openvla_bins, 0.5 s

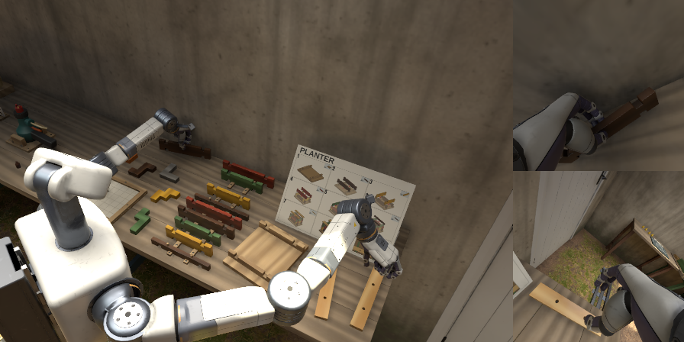R 358 284 1228, -2 76 65, 88 33 -35, 54, tips 15 12 124, 24 81 125, 6 81 125, -10 40 66, -22 39 59. L -315 -111 1832, -2 77 64, -30 60 -74, 9, tips 16 -35 124, 23 -59 125, 6 -59 125, -10 -40 64, -21 -39 57. Base. Camera 1994, 2 -77 -64

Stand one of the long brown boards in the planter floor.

128 128 128 128 128 128 143 128 128 128 128 128 128 128 128 128 128 128 128 128 128 128 154 148 60 128 171 164 0 128 128 128 128 129 127 128 128 128 128 128 125 128 128 126 128 128 128
